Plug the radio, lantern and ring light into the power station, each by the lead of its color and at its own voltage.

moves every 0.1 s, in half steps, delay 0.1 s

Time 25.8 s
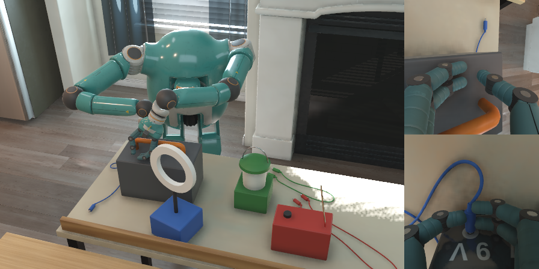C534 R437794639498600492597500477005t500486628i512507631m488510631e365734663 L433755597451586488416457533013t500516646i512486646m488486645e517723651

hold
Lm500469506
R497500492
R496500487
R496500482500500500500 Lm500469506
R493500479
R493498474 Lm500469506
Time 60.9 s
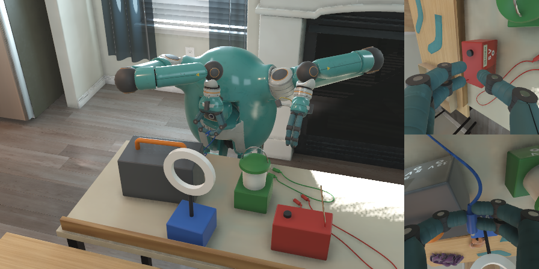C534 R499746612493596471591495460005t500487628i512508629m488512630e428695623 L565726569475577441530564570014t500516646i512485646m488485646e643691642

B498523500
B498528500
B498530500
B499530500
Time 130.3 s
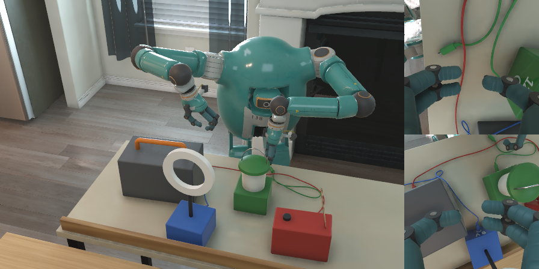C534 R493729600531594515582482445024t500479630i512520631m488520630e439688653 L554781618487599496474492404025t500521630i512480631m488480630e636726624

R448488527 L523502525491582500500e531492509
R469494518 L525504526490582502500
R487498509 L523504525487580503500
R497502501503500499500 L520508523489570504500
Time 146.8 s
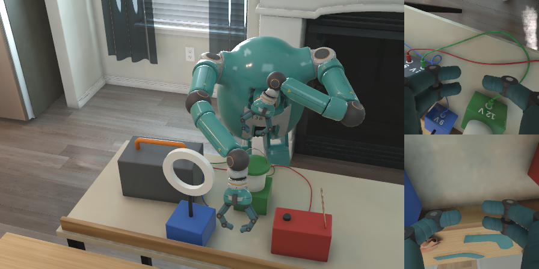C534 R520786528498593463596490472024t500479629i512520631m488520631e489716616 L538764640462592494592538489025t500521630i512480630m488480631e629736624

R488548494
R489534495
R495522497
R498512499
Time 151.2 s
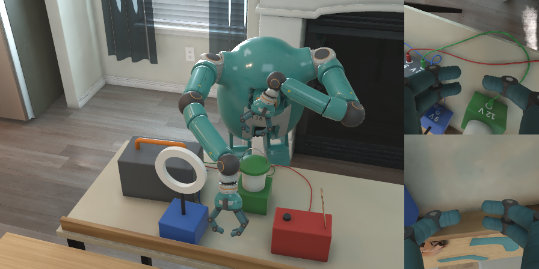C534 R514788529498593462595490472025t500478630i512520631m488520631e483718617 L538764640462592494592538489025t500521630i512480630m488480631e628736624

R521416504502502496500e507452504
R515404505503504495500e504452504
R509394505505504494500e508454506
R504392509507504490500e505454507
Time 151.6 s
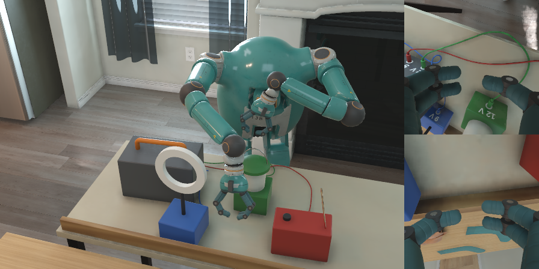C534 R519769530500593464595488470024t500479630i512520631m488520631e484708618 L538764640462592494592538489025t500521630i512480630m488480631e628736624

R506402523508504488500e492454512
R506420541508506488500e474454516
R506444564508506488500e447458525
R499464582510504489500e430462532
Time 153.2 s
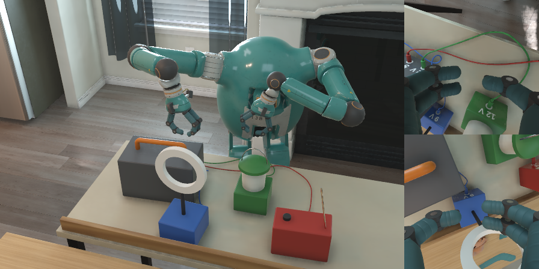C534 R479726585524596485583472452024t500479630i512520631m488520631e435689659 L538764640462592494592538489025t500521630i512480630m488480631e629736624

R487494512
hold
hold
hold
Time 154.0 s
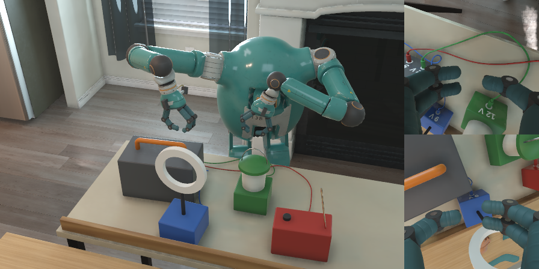C534 R477725587524596486583473451024t500479630i512520631m488520631e434690661 L538764640462592494592538489025t500521630i512480630m488480631e628736624

hold
hold
hold
hold
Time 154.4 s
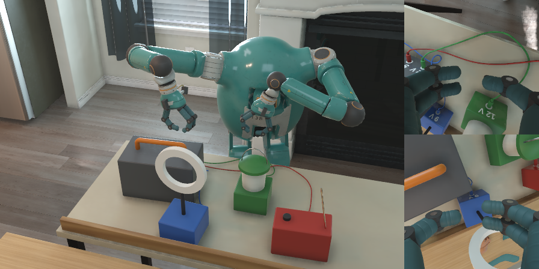C534 R477725587524596486583473451024t500479630i512520631m488520631e434690661 L538764640462592494592538489025t500521630i512480630m488480631e628736624

done
